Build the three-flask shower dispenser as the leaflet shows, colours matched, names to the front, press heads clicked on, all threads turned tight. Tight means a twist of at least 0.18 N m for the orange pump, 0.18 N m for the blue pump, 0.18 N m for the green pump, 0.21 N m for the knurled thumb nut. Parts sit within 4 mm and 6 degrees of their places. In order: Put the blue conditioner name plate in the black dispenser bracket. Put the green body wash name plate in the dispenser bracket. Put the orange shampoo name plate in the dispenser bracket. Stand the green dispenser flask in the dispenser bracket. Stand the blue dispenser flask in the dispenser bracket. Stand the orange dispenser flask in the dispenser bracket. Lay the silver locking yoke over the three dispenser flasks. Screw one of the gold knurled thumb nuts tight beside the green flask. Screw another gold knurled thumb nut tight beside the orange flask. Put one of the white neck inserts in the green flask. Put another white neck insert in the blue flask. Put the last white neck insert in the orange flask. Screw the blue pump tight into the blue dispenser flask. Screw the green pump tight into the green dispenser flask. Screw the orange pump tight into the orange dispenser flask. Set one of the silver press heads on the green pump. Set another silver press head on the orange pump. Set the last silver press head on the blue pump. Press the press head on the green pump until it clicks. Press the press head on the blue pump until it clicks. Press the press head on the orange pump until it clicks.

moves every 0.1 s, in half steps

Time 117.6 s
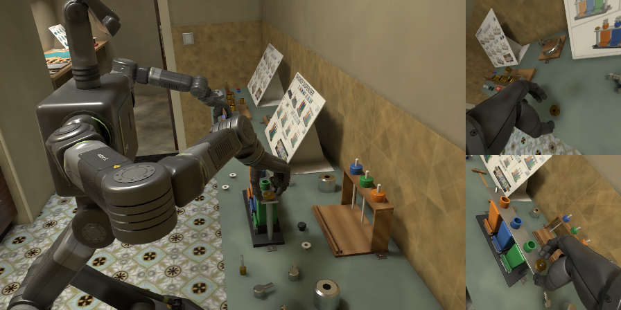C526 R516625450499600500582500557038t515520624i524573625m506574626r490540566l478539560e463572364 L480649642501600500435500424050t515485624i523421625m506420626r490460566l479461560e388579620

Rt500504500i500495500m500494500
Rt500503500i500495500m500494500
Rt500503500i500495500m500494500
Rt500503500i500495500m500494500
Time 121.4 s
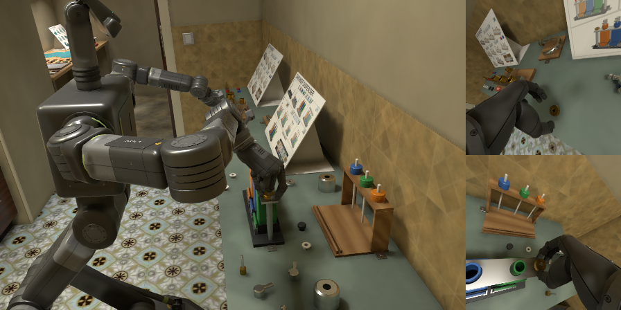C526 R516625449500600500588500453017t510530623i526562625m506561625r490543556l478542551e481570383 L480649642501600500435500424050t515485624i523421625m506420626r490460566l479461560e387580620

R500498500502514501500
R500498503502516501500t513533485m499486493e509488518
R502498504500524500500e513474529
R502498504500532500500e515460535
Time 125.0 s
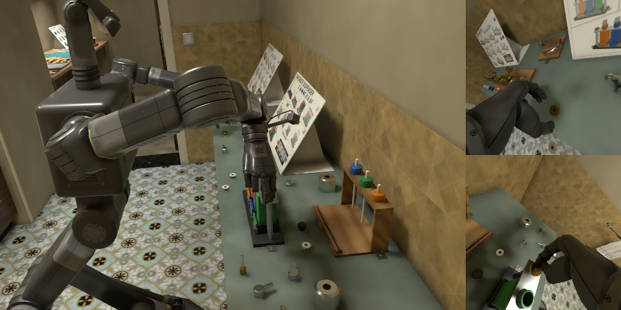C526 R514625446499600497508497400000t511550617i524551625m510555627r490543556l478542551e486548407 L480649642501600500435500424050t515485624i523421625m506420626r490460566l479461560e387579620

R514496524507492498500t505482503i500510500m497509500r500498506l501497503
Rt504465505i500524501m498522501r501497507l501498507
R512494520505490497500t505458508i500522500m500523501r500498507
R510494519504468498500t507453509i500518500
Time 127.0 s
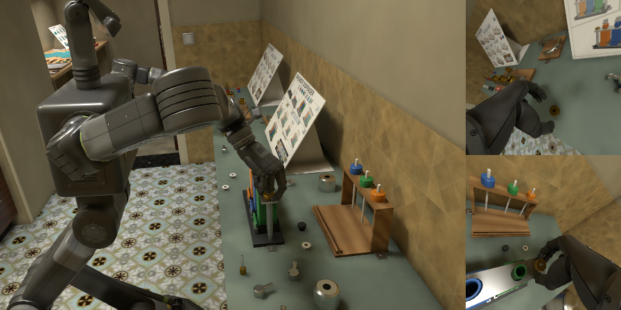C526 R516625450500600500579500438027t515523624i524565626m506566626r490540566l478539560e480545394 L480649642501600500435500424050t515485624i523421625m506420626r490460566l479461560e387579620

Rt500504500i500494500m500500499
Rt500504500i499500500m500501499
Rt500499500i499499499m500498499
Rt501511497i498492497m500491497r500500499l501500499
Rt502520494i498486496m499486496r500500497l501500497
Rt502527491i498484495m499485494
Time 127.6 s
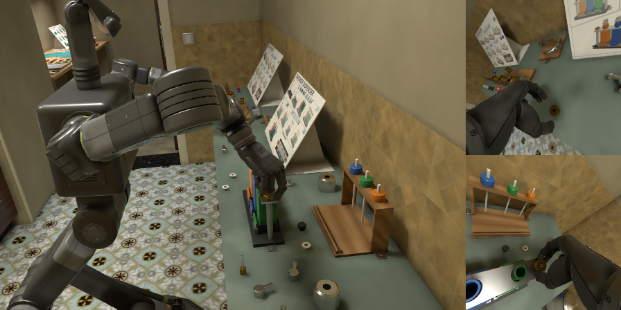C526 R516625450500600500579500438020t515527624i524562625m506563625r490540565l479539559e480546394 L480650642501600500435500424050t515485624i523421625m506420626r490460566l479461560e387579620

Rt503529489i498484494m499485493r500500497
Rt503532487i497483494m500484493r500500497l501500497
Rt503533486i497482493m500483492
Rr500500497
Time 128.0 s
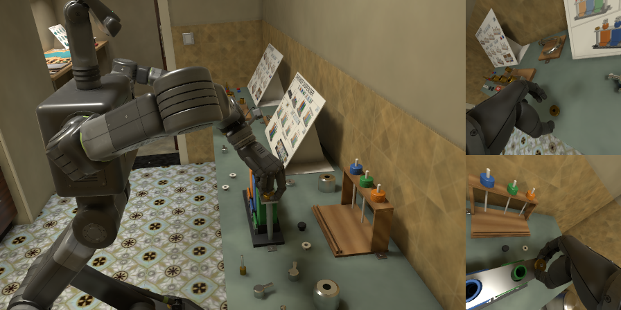C526 R516625450500600500578500438019t516529624i525562625m506563625r490540561l479539555e480546394 L480649642501600500435500424050t515485624i523421625m506420626r490460566l479461560e387579620

R498498499502502501500r500501497l500500498
R500498500502514501500
R500498500500526500500r500501497l500500498
R500498500500530500500
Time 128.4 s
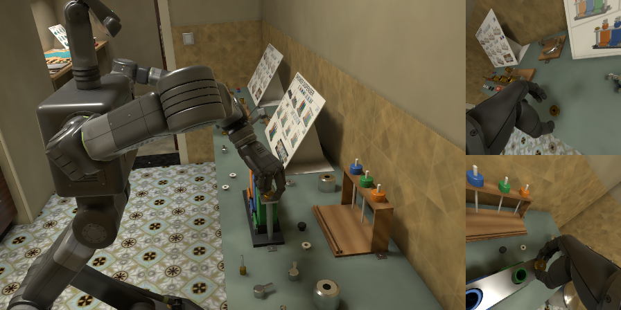C526 R516625450500600500570500429018t514529624i526561625m507563625r490541558l479540553e481546396 L480649642501600500435500424050t515485624i523421625m506420626r490460566l479461560e387579620

R498500499500530500500
R500498497500532500500t506532486r500501499l500501499
R500498497500534500500
R500498497500534500500
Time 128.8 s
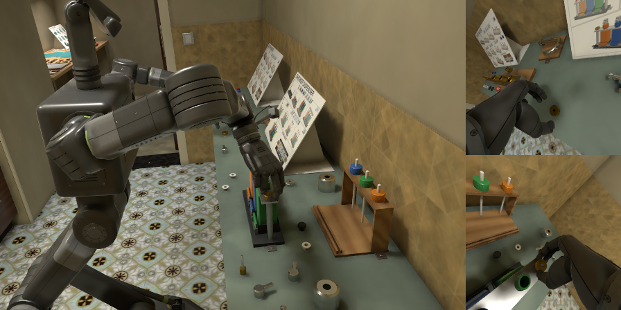C526 R516625450500600500554500416017t511529623i526560625m507564625r490541557l478540552e483546401 L480650642501600500435500424050t515485624i523421625m506420626r490460566l479461560e387579620

R500498497500532500500t510532486m498481491r499501499l500501499
R498498496500532500500
R497498497500532500500t513532486i495484493r499502499l500501499
R497498497502532501500
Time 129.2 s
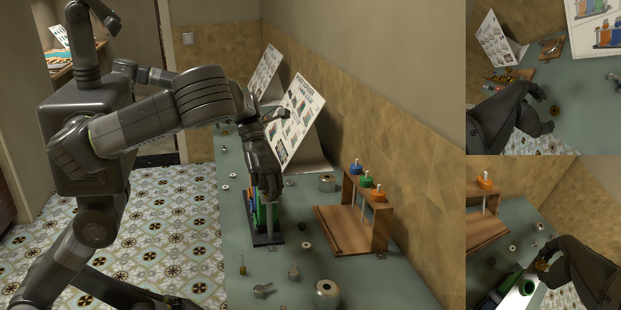C526 R516625450500600500533500405017t509530623i526559625m506564626r490542556l478541551e485548405 L480650642501600500435500424050t515485624i523421625m506420626r490460566l479461560e387579620

R498498496502532501500t514532486m499480490
R497498497500524500500
R497498497500516500500t516533486
R497498497500514500500e501496508
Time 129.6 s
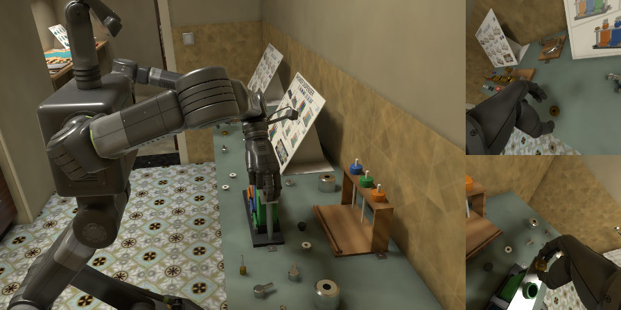C526 R516625450500600500516500401017t509529623i525559625m505564625r490543556l478542551e486549407 L480650642501600500435500424050t515485624i523421625m506420626r490460566l479461560e387579620

R497498497500512500500
R500498497501512498500t517533485i495482492m500482491
R500498497503512500500
R500498497502508501500
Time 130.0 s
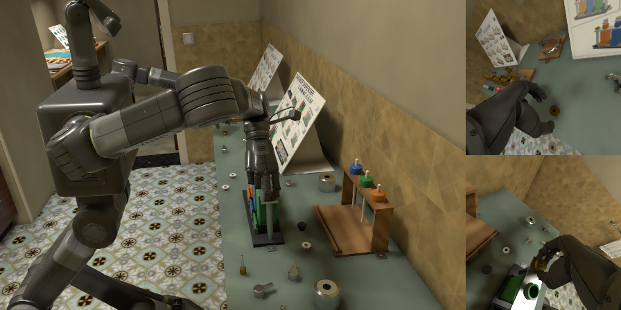C526 R516625450501600501508500400016t510530623i526560625m505562625r490543556l478542551e487548408 L480650642501600500435500424050t515485624i523421625m506420626r490460566l479461560e387579620

Rt518533485i494481491
hold
hold
Rt510518495i496490497m501491497
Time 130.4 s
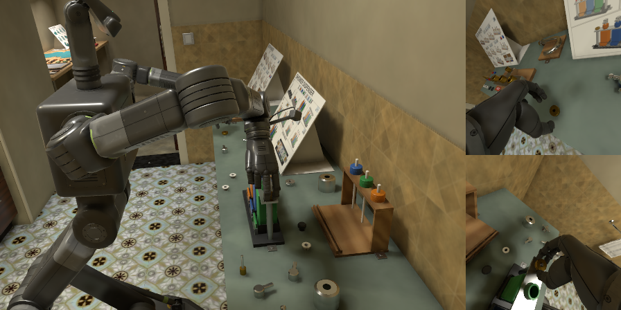C526 R516625450500600500507500400017t511529623i526561625m504562625r490543556l478542551e487549408 L480650642501600500435500424050t515485624i523421625m506420626r490460566l479461560e387579620

Rt499500500i500499500m500499500
Rt499499500i501501500m500501500
Rt499499499m500501499
Rt501499499i500502499m500502499
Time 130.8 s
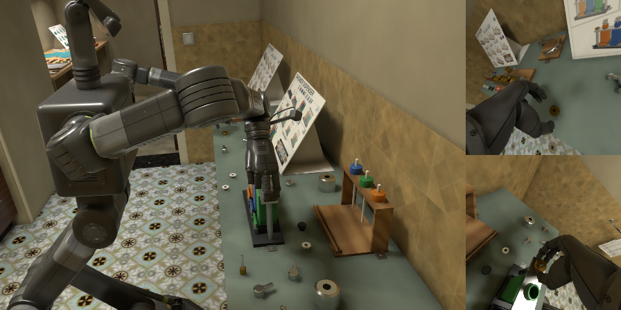C526 R516625449500600501507501400021t509527623i527562625m505564625r490543556l478542551e487549408 L480649642501600500435500424050t515485624i523421625m506420626r490460566l479461560e387579620

Rt501498500i500502500m500503500
Rt503493500i499511500m500509500r500498504l500499503
Rt504489501i498514500m501513500r500499503
Rt504492501i498511500m501509500r500498507l501498506
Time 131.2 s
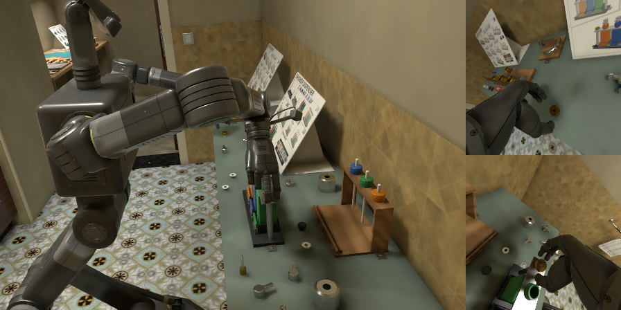C526 R516625450500600501506501400036t512521623i526571625m505572625r490542558l478541553e487549408 L480650642501600500435500424050t515485624i523421625m506420626r490460566l479461560e387579620

Rt503496501i498505500r500500504l501499503
Rm501500500r500500504
Rr500500502l500500502
Rt501500500r500500502
Rt501500500r500500502
Rl501500502
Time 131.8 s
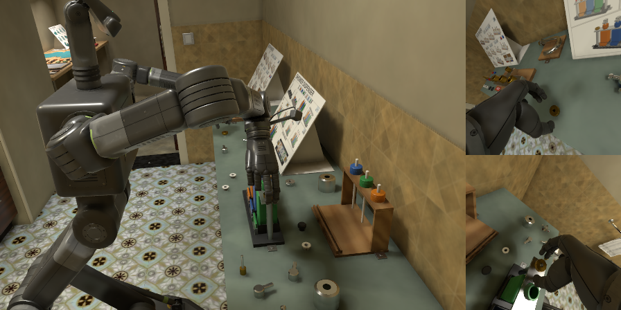C526 R516625450500600501506501400044t515518624i524576625m506576625r490541565l478539559e487549408 L480650642501600500435500424050t515485624i523421625m506420626r490460566l479461560e387579620

Rt501500500r500499501
Rr500499501
R498494499 L503512497t500495500i500505500m500505500
R498486499 L510538498
R500478497 L510548498t500495500m500506500
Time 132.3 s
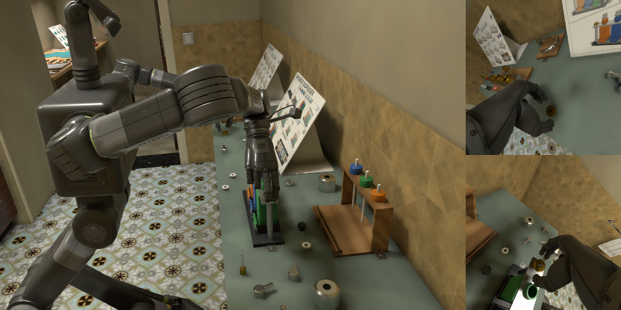C526 R516623450500600501506501400044t515518624i524576625m506576625r490541566l479539559e486548408 L481653642501600500435500424043t515482624i523424625m506424626r490460566l479461560e390580620

R501472498 L504540498t500496500i500505500m500506500
R500468497 L500522497t500496500m500506500
R500468497e489474504 Li500504500m500506500
R500474497e488470508 Lt500496500i500504500m500506500
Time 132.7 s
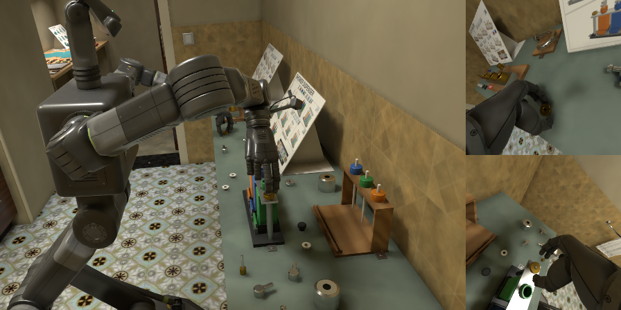C526 R516617450500600501506501400044t515518624i524576625m506576625r490541566l479539559e485544407 L482660642501600500435500424033t515478624i523429625m506431626r490460566l479461560e392580621

R498480499e490474510 Lt500496500i500504500m500506500
R498488499e494484508 Lt500496500i500504500m500506500
Lt500496500i500504500m500506499
R500498497 Lt499500500i500504500m500501499
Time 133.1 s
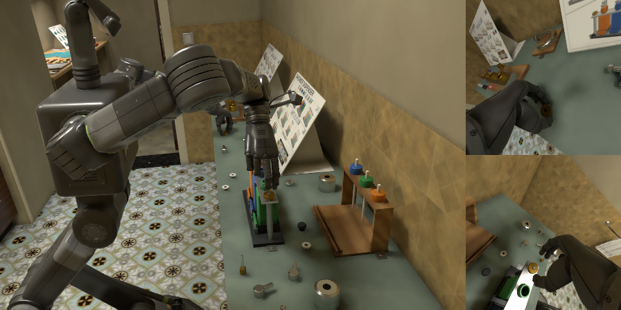C526 R516615450500600501506501400044t515518624i524576625m506576625r490541566l479539559e483540409 L482659642501600500435500424024t516475625i523434625m506437626r490460566l479461560e392580621

Li500504500
Li500504500
Li500504500
Li500502500
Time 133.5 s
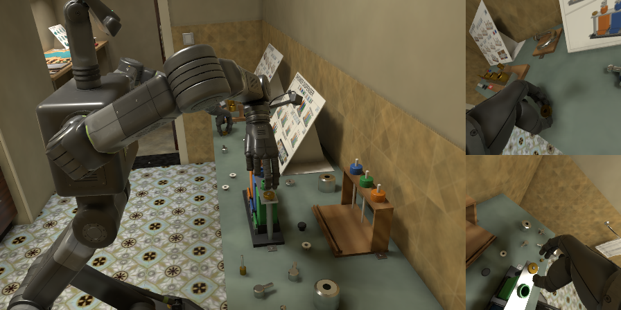C526 R516614450500600501506501400044t515518624i524576625m506576625r490541566l479539559e483540409 L482659642501600500435500424024t515476625i524438626m506436625r490460566l479461560e392580621

Lt501492498i500502499m500503499r500500499l500500499
Lt502486497i499504498m500505498r500500497l500500497
Lt501490498i499502499m500503499l501500497
Lt501491498i499504499m500504499r500500497
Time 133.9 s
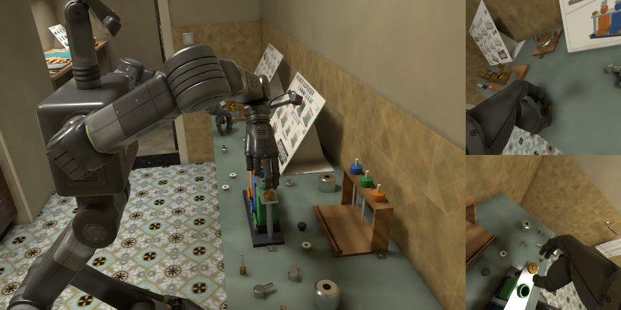C526 R516615450500600501506501400044t515518624i524576625m506576625r490541566l479539559e483540409 L482660642501600500435500424022t515473624i523437625m506436625r490460564l479461557e392580621

Lt501490498i499505499m500505498r500500497l501499498
Lt501489498i499506499m500506498l500500498
Li499506498r500500497l500500498
Lt501488497r500500497l500500498
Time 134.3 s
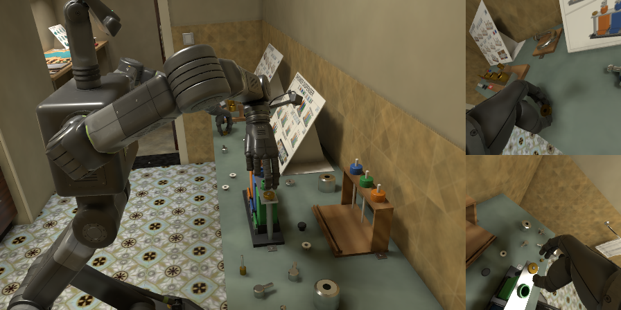C526 R516615450500600501506501400044t515518624i524576625m506576625r490541566l479539559e483540409 L482659642501600500435500424021t515473624i523438625m507437625r490460561l479461555e392580621

Ll500499498
R507498495500496500500t500498500i500501500m500502500 L500488497r500499497l500499498
R519498490500486500500 L501470496
R528500484500476500500 L503452484
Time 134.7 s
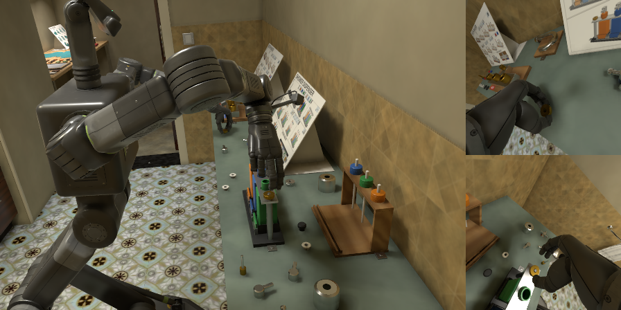C526 R518614449500600500511500401046t515516624i524577625m506577625r490541566l479539559e483541408 L482657642501600500435500424021t515473624i523438625m507437625r490459558l479460553e391579621

R530502483500464500500 L506442464r499499498l500499499
R532504482501454498500 L512442440
R535506482501448498500 L519446420t501487497i499507498m499507497r499499499l500499499
R536510481500444500500 L522456407t501485496i499508498m499508497r500499499
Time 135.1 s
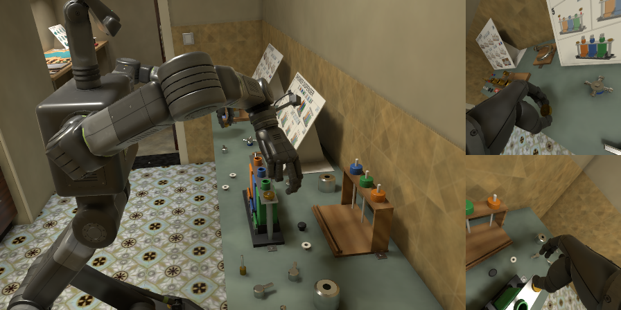C526 R525616445500600501542501409047t515516624i524577625m506578625r490541566l479539559e481542401 L484645630501600500435501424021t515473624i523438625m506437625r490458556l478458551e391579621

R536514481498442499500e486506460 L522466400t501483496
R535518482500442497500e486510460 L524470398m500508497
R533522485501442498500e485516455 L524472398r500499500
R527528486500442500500 L522472397t502484495
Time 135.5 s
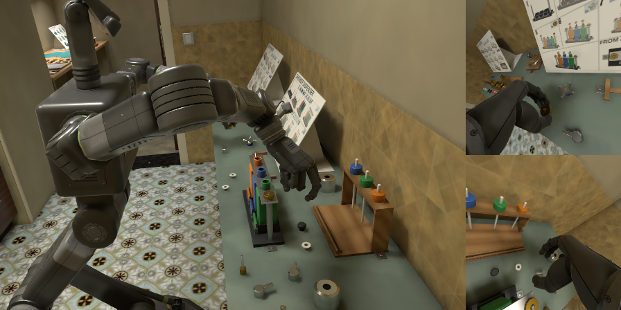C526 R533620442500600500576500435047t515516624i524577625m506578625r490541566l479539559e478544392 L489639609501600500435501424020t514473624i524438625m506437625r490457556l478458551e400580622

R523534488500440500500 L522472397
R519538490501442498500e486550442 L522472397
R515538491501442498500e484554443 L522472397e595494487
R509540492500442500500e483540455 L522472397t502487497m500507497
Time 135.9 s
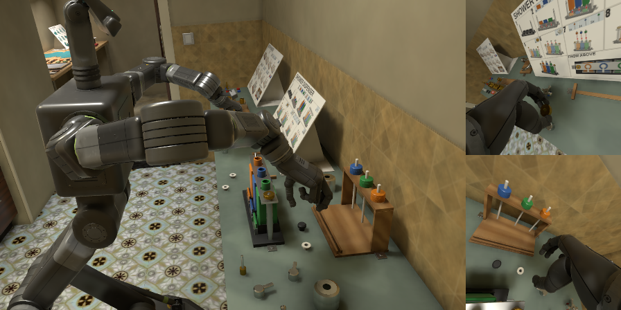C526 R537628440500600500597500474047t515516624i524577625m506578625r490541566l479539559e475553381 L494633587501600500435501424020t515473624i524438625m506437625r490457556l478458551e418580621

R505542494500442500500e482538459 L524470398t502485496m500508497
R503544497503442500500e483550460 L521472398t502487497m500507497
R503542497503442500500e484544466 L522472397t502484496m499508497
R501540496501444498500 L521472398i499508497
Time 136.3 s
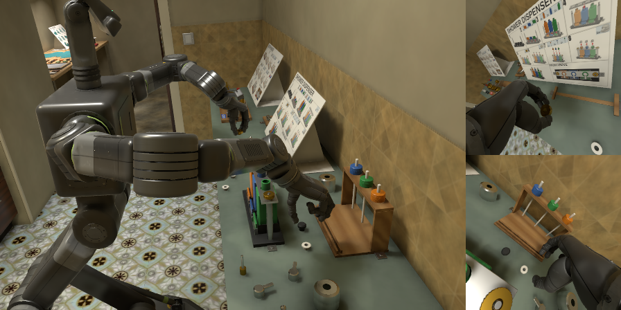C526 R539637440499600500598501518047t515516624i524577625m506578625r490541566l479539559e472562373 L499627565501600500435501424020t515473624i524438625m506437625r490457556l478458551e441577613

R497538497501446498500 L522472397499500502500e603474434
R497534500500452500500e496530486 L521474398e595450425
R498532499500462500500e498534490 L520472400t501485496m500507497e583430420
R498530499501472498500 L521472398t501484496e572420409
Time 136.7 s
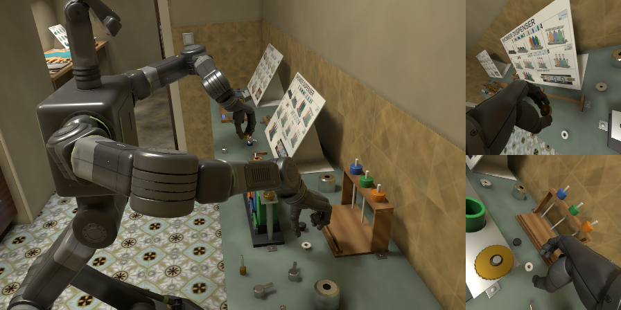C526 R539646439500600500585500553047t515516624i524577625m506578625r490541566l479539559e471568371 L504621540500600500435500424020t515473624i524438625m506438625r490457556l478458551e461568597

R497524500501484498500 L521470398e560416404
R497514500 L519472404500500500500m500508497e545416400
R496504502 L518476409e537434401
L516486420e531468417
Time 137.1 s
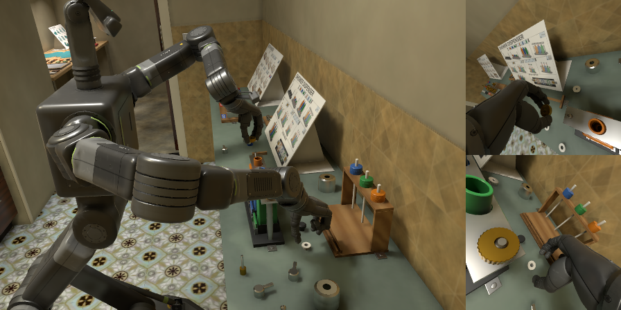C526 R538650439500600501582500557047t515516624i524577625m506578625r490541566l479539559e471570371 L509616519500600501435501424020t514473624i524438625m506438625r490457556l478458551e472551576

L513496436
L508504455
L503512477t502486496i498507498m500506497
L499512492t502489497i499505499m500505498
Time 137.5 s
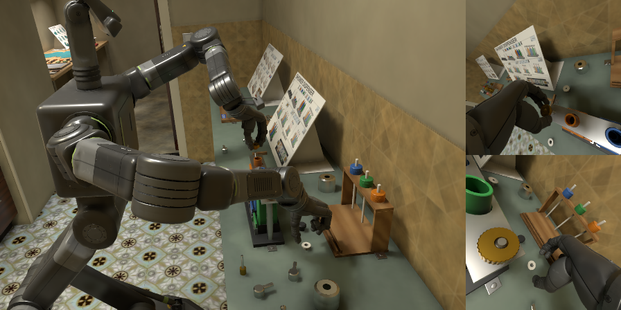C526 R538650439500600501582500557047t515516624i524577625m506578625r490541566l479539559e471570371 L511618510500600500435500424020t515473624i524438625m506438625r490457556l478458551e477551565

L498504499
hold
Li499506498
hold
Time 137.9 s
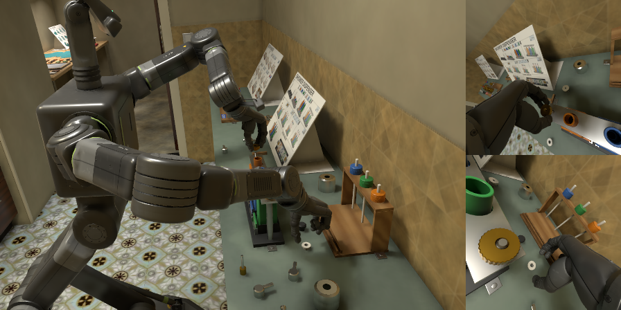C526 R538650439500600501582500557047t515516624i524577625m506578625r490541566l479539559e471570371 L511619510500600500435500424021t515473624i524438625m506437625r490457556l478458551e477551565

hold
L497498503
R496496505 L496500505
L495500506
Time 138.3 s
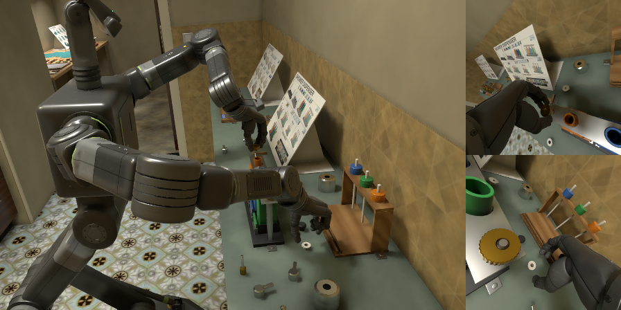C526 R538649439500600501582500557047t515516624i524577625m506578625r490541566l479539559e471570371 L511619510500600500435500424021t515473624i524438625m506437625r490457556l478458551e477551565

hold
hold
L499498502
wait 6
L499500502
L500504503503500500500
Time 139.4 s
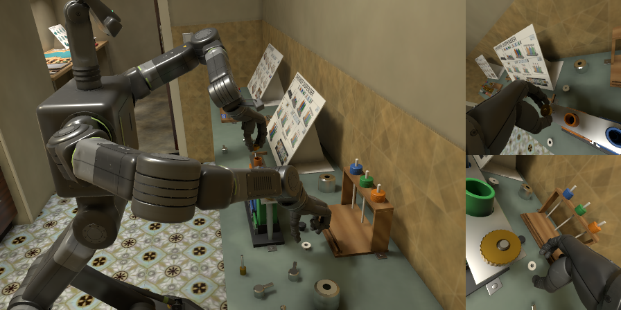C526 R538649439500600501582500557047t515516624i524577625m506578625r490541566l479539559e471570371 L511619510500600500435500424021t515473624i524438625m506437625r490457556l478458551e477552565

L499508502
L499510502502500501500
L499510502t500489497
L499510502
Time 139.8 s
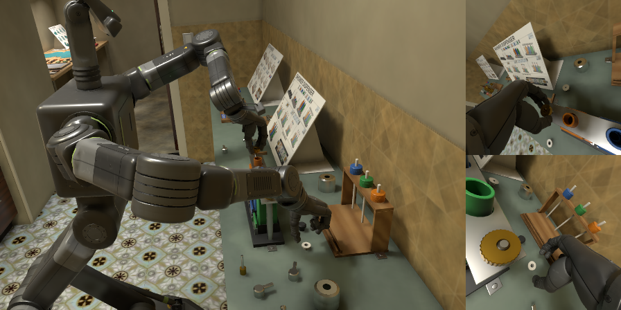C526 R538649439500600501582500557047t515516624i524577625m506578625r490541566l479539559e471570371 L511621510499600502435501424021t515473624i524438625m506437625r490457556l478458551e478553564

L496510502
L496508502
L497508500
L497510500
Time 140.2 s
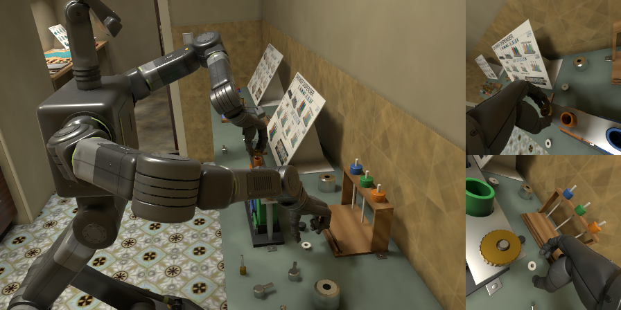C526 R538649439500600501582500557047t515516624i524577625m506578625r490541566l479539559e471570371 L511624511499600502435501424021t514473624i524438625m506437625r490457556l478458551e478554564

L496508502i498507498
L499498502t502487497i498508498m500507497
L499496502t502486496
hold
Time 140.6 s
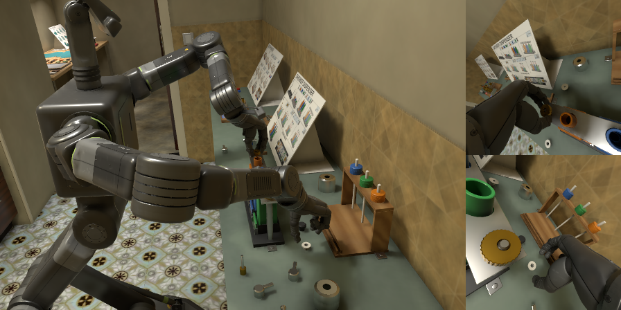C526 R538649439500600501582500557047t515516624i524577625m506578625r490541566l479539559e471570371 L511624511499600502435501424020t514473624i523438625m506437625r490457556l478458551e478554564

Li499508497
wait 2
Lt501489498i499506498m500506498
L496498502t500496499i499502499m500502499
Lt500501500i500499500m500499500
Lt500501500i500499500m500499500
Lt500502500i500499500m500498500
Lt500502500i500498500m500498500
Lt500505500i500494500m500494500r500501501l500500501
Lt500509500i500487500m500489500r500502503l501502503
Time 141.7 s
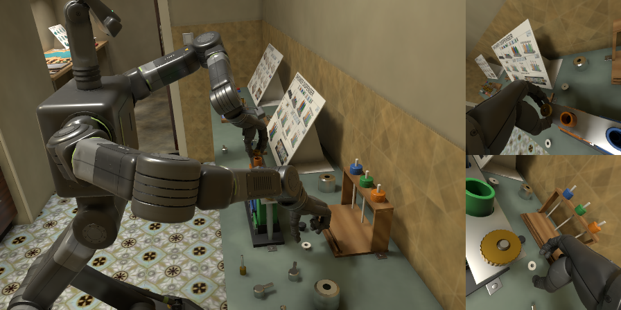C526 R538649439500600501582500557047t515516624i524577625m506578625r490541566l479539559e471570371 L511624511499600502435501424028t514476624i524434625m506433625r490457556l478458551e478554564

Lt501506500i500489500l501503504
Li500494500r500502506l501503504
Lr500501505l500501505
hold
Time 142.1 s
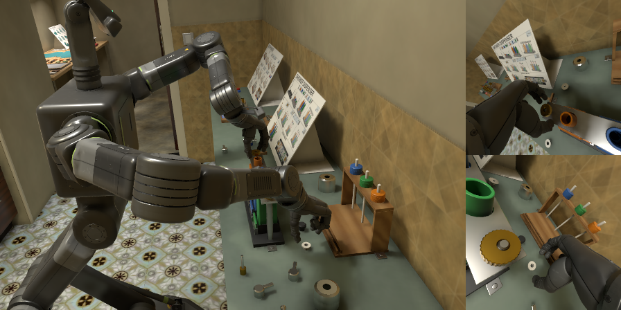C526 R538649439500600501582500557047t515516624i524577625m506578625r490541566l479539559e471570371 L511624511499600502435501424043t515482624i524424625m506424625r490460562l479462556e478554564

Lr500499503l500499503
Lr500500502
L499498502r500500502
L502498507498500499500
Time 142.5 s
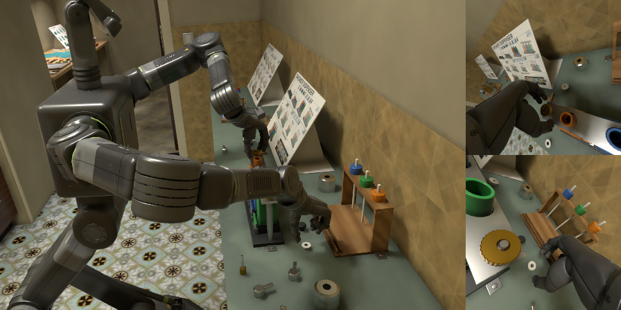C526 R538649439500600501582500557047t515516624i524577625m506578625r490541566l479539559e471570371 L511624511499600502435501424044t515482624i524424625m506424625r490460565l478461559e478554564

L508498512
L512496517497500500500
L510496519
L504496521498500499500
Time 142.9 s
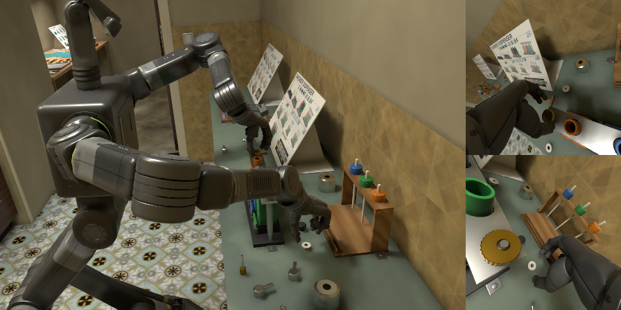C526 R538649439500600501582500557047t515516624i524577625m506578625r490541566l479539559e471570371 L513624513499600500435500424047t515486624i524424625m506424625r490460566l478461559e478555567

L496496520
L497498523t498493500
L503498525t498490500
L509498523t498488500
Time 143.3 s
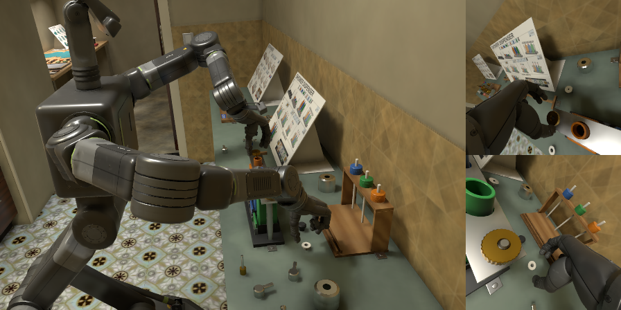C526 R538649439500600501582500557047t515516624i524577625m506578625r490541566l479539559e471570371 L513623517499600500435499424053t512492624i524424625m506424625r490460566l478461559e476555571

L518498520t500485499
L522498511t504483499
L526498500t508484499
L523498488t511489500
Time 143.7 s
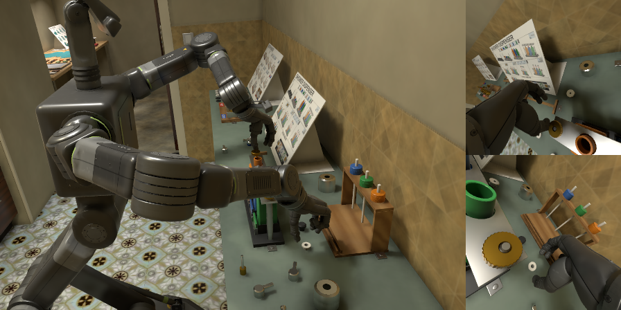C526 R538649440500600501582500557047t515516624i524577625m506578625r490541566l479539559e471570371 L517623519500600500435500424038t508477623i524424625m506424625r490460566l478461559e476556572

L515500479t511496500
L503500477t507502501
L493498477t504505501
L484496485t501507501
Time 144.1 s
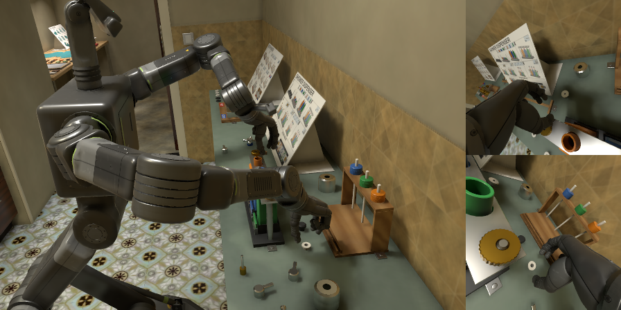C526 R538650439500600501582500557047t515516624i524577625m506578625r490541566l479539559e471570371 L519624514500600500435500424034t520473623i524424625m506424625r490460566l478461559e478556568

L478498492t498509501e501494493
L476498501t496508501e497492500
L475498508t494509501
L477500515t491509500
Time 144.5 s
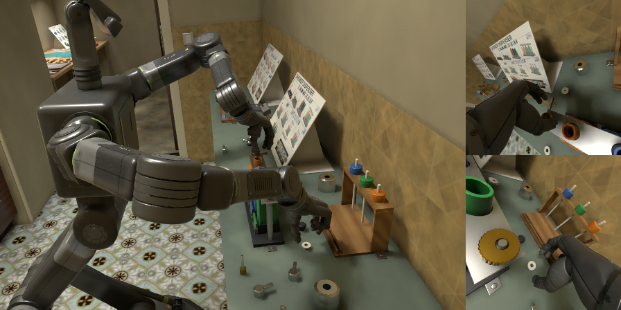C526 R538650439500600501582500557047t515516624i524577625m506578625r490541566l479539559e471570371 L515623513500600500435500424045t524484625i524424625m506424625r490460566l478461559e478555567

L482500522t488505500
L491500526t488500499
L501500527t491495499
L511498522t494492499
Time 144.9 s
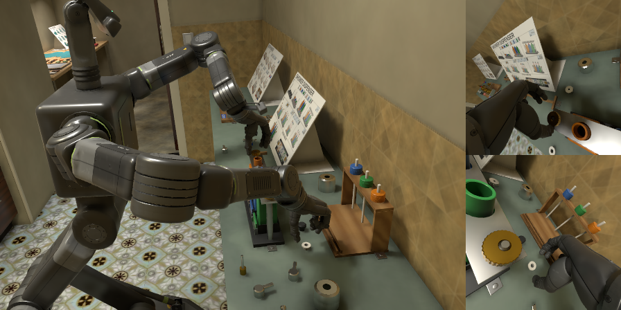C526 R538649440500600501582500557047t515516624i524577625m506578625r490541566l479539559e471570371 L513624517500600500435500424052t509491624i524424625m506424625r490460566l478461559e476555571

L517498517t499491500
L521498509t503489500
L522498502t507489500
L520498491t511490500
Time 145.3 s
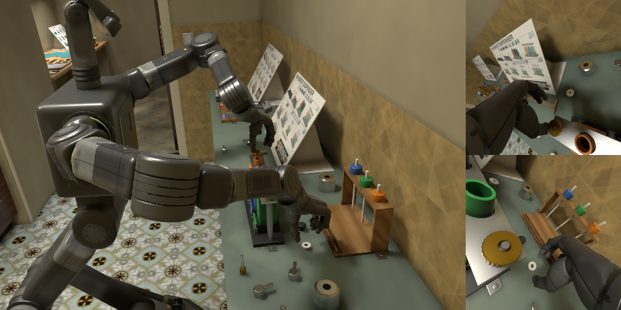C526 R538649440500600501582500557047t515516624i524577625m506578625r490541566l479539559e471570371 L517624519499600500435500424042t504481623i524424625m506424625r490460566l478461559e476556572

L518498481t514493501
L509498474t516499502
L498500470t514505502
L485500477t509509502
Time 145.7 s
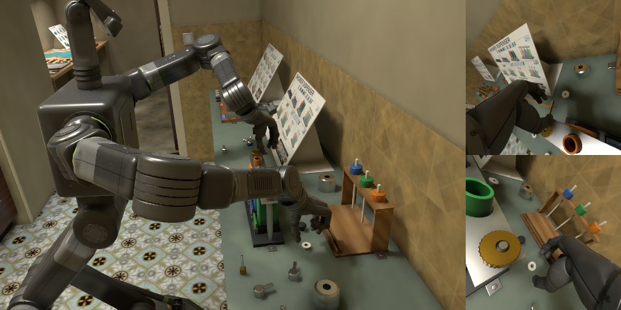C526 R538650439500600501582500557047t515516624i524577625m506578625r490541566l479539559e471570371 L519624514500600500435500424035t520474624i524424625m506424625r490460566l478461559e478556568

L475500487t504510501e501492493
L473498501t500509501
L477498509t497507500
L482500516t494505500
